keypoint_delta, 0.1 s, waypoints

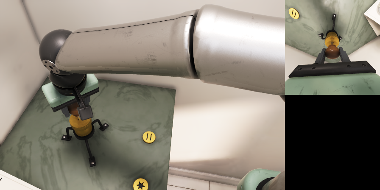R -165 448 346, -15 97 21, -82 0 -58, 44. Camera 1492, 2 75 66, 100 -2 0

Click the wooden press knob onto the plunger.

R499496500494501494509501506
